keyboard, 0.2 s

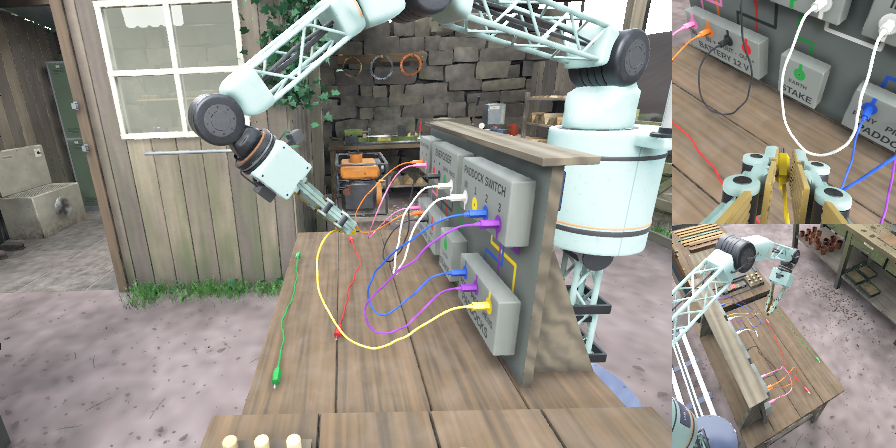R 5 264 802, 63 69 34, 47 1 -88, 13. Camera 494, -1 32 95, 100 4 0

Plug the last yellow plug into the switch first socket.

> d32 r32 s25 i1 e11 l2 x13
